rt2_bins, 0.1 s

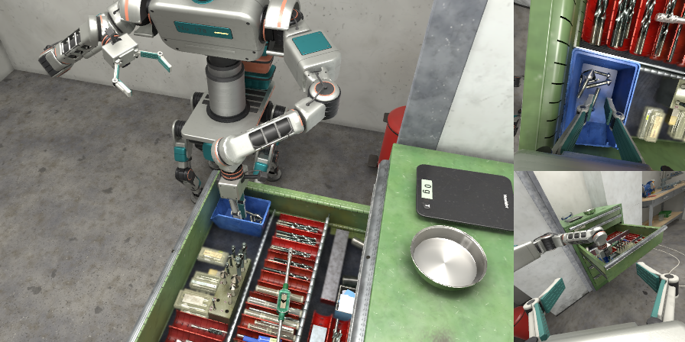R 517 -51 1030, 42 84 -34, 88 -47 -8, 144. L 716 289 715, 9 10 -99, 100 -1 8, 24. Camera 1572 629 1879, -66 -22 -72, -29 96 -2

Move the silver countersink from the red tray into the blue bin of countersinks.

0 128 128 128 128 128 128 0 126 127 140 128 128 128 212
